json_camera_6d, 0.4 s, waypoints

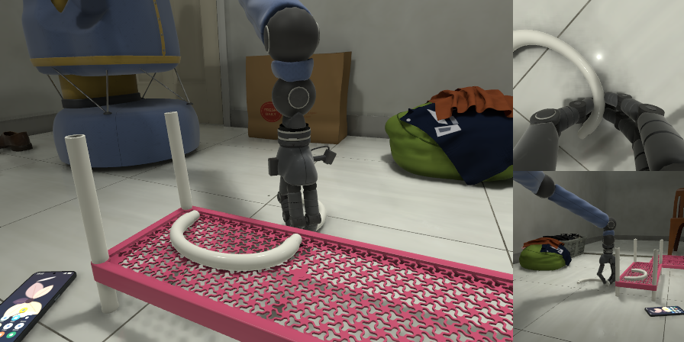R 78 116 650, 5 94 33, 25 31 -92, 13, tips 0 -18 176, 15 17 178, -15 18 178. Camera 340, -3 -95 -31
{"arm": {"position": [0.078, 0.116, 0.650], "rotation": [0.966, -0.129, 0.224, 0.254, 0.313, -0.915], "gripper": 0.013, "thumb": [0.000, -0.018, 0.176], "index": [0.015, 0.017, 0.178], "middle": [-0.015, 0.018, 0.178]}}

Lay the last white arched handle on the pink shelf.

{"arm": {"position": [0.073, 0.070, 0.618], "rotation": [0.995, -0.089, 0.045, 0.074, 0.351, -0.934], "gripper": 0.000, "thumb": [0.000, 0.006, 0.164], "index": [0.015, -0.003, 0.169], "middle": [-0.015, -0.002, 0.170]}}
